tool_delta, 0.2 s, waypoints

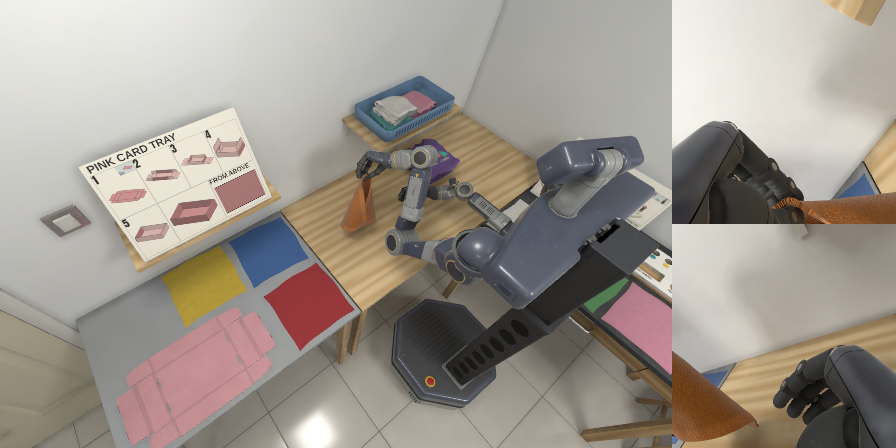R 309 1080 890, -79 37 -49, -54 -5 84, 35, tips 15 22 124, 21 72 125, 4 72 125, -12 72 122, -28 74 109. L 116 866 829, -55 82 -17, 57 22 -80, 0, tips 15 -37 125, 21 -51 126, 4 -50 126, -13 -47 122, -27 -49 110. Base. Camera 1225, 2 81 58, 100 -2 0

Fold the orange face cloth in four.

R500500500500500500499t500500500i500500500m500499500r500500500l500499500 L495487514491497513500t502479492i498512495m500505497r500500500l500500500 B500500500
